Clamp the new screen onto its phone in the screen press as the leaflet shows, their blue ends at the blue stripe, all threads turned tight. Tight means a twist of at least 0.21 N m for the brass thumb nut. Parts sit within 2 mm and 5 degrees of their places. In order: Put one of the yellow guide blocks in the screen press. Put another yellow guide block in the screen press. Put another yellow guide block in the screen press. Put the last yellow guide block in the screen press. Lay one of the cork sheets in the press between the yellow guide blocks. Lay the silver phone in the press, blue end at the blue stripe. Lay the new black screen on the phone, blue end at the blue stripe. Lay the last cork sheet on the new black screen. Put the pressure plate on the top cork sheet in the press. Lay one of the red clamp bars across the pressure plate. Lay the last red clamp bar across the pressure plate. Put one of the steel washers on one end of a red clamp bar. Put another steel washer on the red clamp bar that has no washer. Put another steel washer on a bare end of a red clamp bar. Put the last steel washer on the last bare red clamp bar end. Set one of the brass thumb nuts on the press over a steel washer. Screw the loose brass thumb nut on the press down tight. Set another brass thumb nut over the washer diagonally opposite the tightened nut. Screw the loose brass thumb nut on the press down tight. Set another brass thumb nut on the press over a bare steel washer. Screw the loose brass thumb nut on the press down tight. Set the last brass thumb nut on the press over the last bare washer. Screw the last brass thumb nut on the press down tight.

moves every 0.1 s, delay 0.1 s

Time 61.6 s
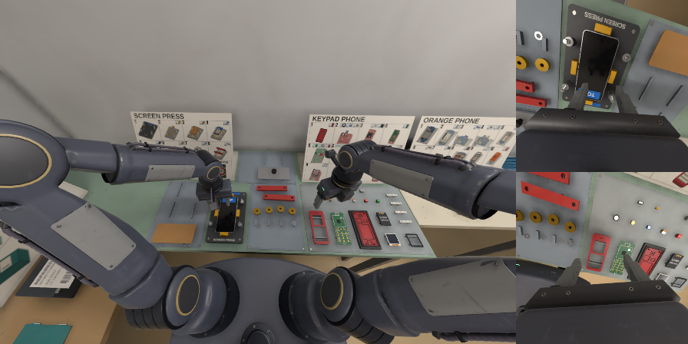C552 R562633318500600500595500531079e584535254 L463647324500600500402500481050e424539282

L455498479499463500500
L453500478499462500500
L453500478500462500500
L454499479500463501500
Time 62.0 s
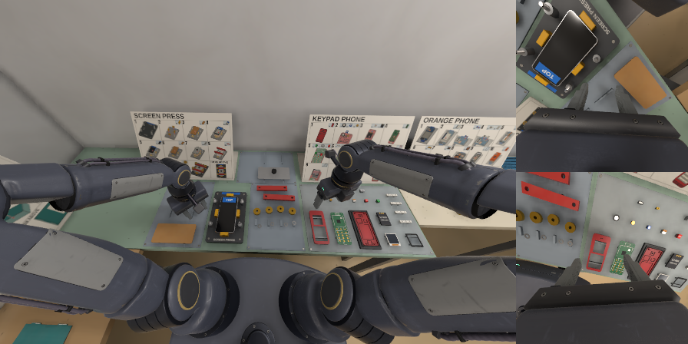C552 R562633318500600500595500531079e584535254 L442647314501600500431501427050e422534260

L453499479499462501500
L454501479499463501500
L457507480500466501500
L465513483500471501500
